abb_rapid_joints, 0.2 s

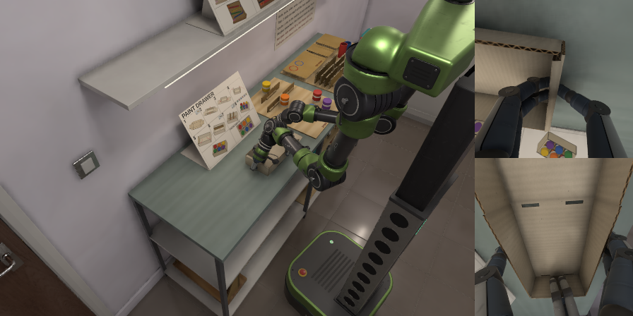R joints -26 6 81 -5 -46 -158, 520 15 904, -3 17 -99, -99 -17 0, 126, tips 0 -80 142, 12 80 143, -12 78 145. L joints -18 3 82 -36 -93 -57, 499 157 885, 23 -4 -97, -16 98 -8, 3, tips 0 10 143, 12 -10 144, -12 -11 145. Torso joints 806. Base. Camera -199 918 2062, 50 -46 -74, -69 -72 -2
T_ROB_R: MoveAbsJ [-26.4,6.3,80.8,-4.8,-46.0,-157.7], vmax, fine, tool0;
T_ROB_R: g_MoveTo 126.1;
T_ROB_R: Set_thumb [0.0,-80.1,142.2];
T_ROB_R: Set_index [11.5,79.6,143.2];
T_ROB_R: Set_middle [-11.5,78.2,144.5];
T_ROB_L: MoveAbsJ [-18.2,3.3,81.6,-36.3,-92.5,-56.7], vmax, fine, tool0;
T_ROB_L: g_MoveTo 3.3;
T_ROB_L: Set_thumb [0.0,10.3,142.6];
T_ROB_L: Set_index [11.5,-9.7,143.6];
T_ROB_L: Set_middle [-11.5,-10.6,144.6];
Set_torso [806.4];
Set_base [0.0,0.0,0.0];

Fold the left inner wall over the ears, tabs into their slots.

T_ROB_R: MoveAbsJ [-26.2,6.5,80.4,-4.6,-46.0,-157.8], vmax, fine, tool0;
T_ROB_R: Set_thumb [0.0,-81.1,142.2];
T_ROB_R: Set_index [11.5,78.9,143.0];
T_ROB_R: Set_middle [-11.5,77.2,144.5];
T_ROB_L: MoveAbsJ [-20.1,4.1,78.0,-39.5,-92.0,-53.4], vmax, fine, tool0;
T_ROB_L: g_MoveTo 0.0;
T_ROB_L: Set_thumb [0.0,-4.7,135.4];
T_ROB_L: Set_index [11.5,3.4,138.0];
T_ROB_L: Set_middle [-11.5,4.2,138.1];
Set_base [0.0,-0.1,0.0];
